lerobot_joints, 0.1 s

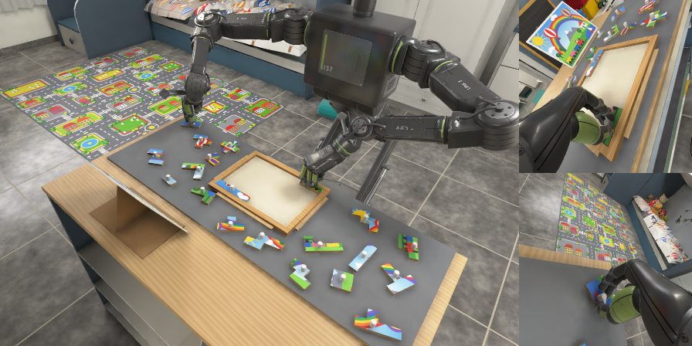R joints 82 65 -101 103 -111 108 -20, 379 -434 33, 0 -1 -100, -50 -86 1, 19, tips 15 31 124, 24 64 125, 6 64 125, -10 40 65, -22 39 59. L joints 89 53 -114 132 38 -46 60, 378 103 42, 2 -3 -100, -76 65 -3, 4, tips 14 -38 125, 24 -55 126, 6 -57 125, -10 -41 64, -21 -40 57. Torso joints 304. Base. Camera 1093 455 732, -60 -47 -65, -63 78 3
{"right_j1.pos": 81.6, "right_j2.pos": 64.8, "right_j3.pos": -100.7, "right_j4.pos": 103.1, "right_j5.pos": -110.9, "right_j6.pos": 108.4, "right_j7.pos": -20.1, "right_grip.pos": 20, "right_thumb_x.pos": 15.3, "right_thumb_y.pos": 30.6, "right_thumb_z.pos": 124.0, "right_index_x.pos": 23.5, "right_index_y.pos": 64.4, "right_index_z.pos": 125.2, "right_middle_x.pos": 5.9, "right_middle_y.pos": 64.3, "right_middle_z.pos": 125.2, "right_ring_x.pos": -9.8, "right_ring_y.pos": 40.4, "right_ring_z.pos": 65.5, "right_little_x.pos": -21.7, "right_little_y.pos": 39.2, "right_little_z.pos": 59.4, "left_j1.pos": 88.5, "left_j2.pos": 52.6, "left_j3.pos": -113.8, "left_j4.pos": 131.6, "left_j5.pos": 37.6, "left_j6.pos": -46.2, "left_j7.pos": 60.0, "left_grip.pos": 4, "left_thumb_x.pos": 14.3, "left_thumb_y.pos": -37.7, "left_thumb_z.pos": 124.9, "left_index_x.pos": 24.5, "left_index_y.pos": -55.4, "left_index_z.pos": 126.0, "left_middle_x.pos": 6.0, "left_middle_y.pos": -57.2, "left_middle_z.pos": 125.3, "left_ring_x.pos": -9.8, "left_ring_y.pos": -40.9, "left_ring_z.pos": 63.6, "left_little_x.pos": -20.9, "left_little_y.pos": -39.6, "left_little_z.pos": 57.2, "t1.pos": 304.3, "forward.pos": 0.0, "left.pos": 0.0, "turn_left.pos": 0.0}

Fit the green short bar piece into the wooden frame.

{"right_j1.pos": 81.6, "right_j2.pos": 64.8, "right_j3.pos": -100.7, "right_j4.pos": 103.1, "right_j5.pos": -110.8, "right_j6.pos": 108.4, "right_j7.pos": -20.1, "right_grip.pos": 19, "right_thumb_x.pos": 15.3, "right_thumb_y.pos": 30.2, "right_thumb_z.pos": 124.0, "right_index_x.pos": 23.5, "right_index_y.pos": 64.3, "right_index_z.pos": 125.2, "right_middle_x.pos": 5.9, "right_middle_y.pos": 63.7, "right_middle_z.pos": 125.2, "right_ring_x.pos": -9.8, "right_ring_y.pos": 40.4, "right_ring_z.pos": 65.9, "right_little_x.pos": -21.6, "right_little_y.pos": 39.3, "right_little_z.pos": 59.7, "left_j1.pos": 88.2, "left_j2.pos": 52.6, "left_j3.pos": -113.8, "left_j4.pos": 131.6, "left_j5.pos": 37.1, "left_j6.pos": -46.3, "left_j7.pos": 60.1, "left_grip.pos": 0, "left_thumb_x.pos": 15.1, "left_thumb_y.pos": -42.7, "left_thumb_z.pos": 123.6, "left_index_x.pos": 23.5, "left_index_y.pos": -52.1, "left_index_z.pos": 124.6, "left_middle_x.pos": 6.0, "left_middle_y.pos": -55.7, "left_middle_z.pos": 124.6, "left_ring_x.pos": -9.8, "left_ring_y.pos": -41.1, "left_ring_z.pos": 63.5, "left_little_x.pos": -21.5, "left_little_y.pos": -39.5, "left_little_z.pos": 57.9, "t1.pos": 304.3, "forward.pos": 0.1, "left.pos": 0.0, "turn_left.pos": 0.0}
